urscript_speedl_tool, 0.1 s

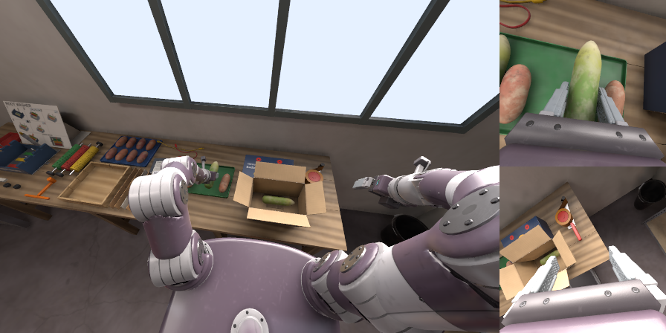R 404 484 262, 14 89 43, 88 9 -47, 94. L -226 827 565, 7 81 58, 99 0 -12, 52. Base. Head 8 53. Camera 906, 0 80 61, 100 0 0

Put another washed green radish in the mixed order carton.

speedl(in_tool([0.000, 0.000, 0.000, 0.00, 0.00, 0.00]), a=5) # right
rq_move(0) # right
speedl(in_tool([0.083, 0.107, -0.180, -0.27, 0.01, 0.38]), a=5) # left
rq_move(140) # left
set_base([0.000, 0.000, 0.00])
set_head([0.00, 0.00])
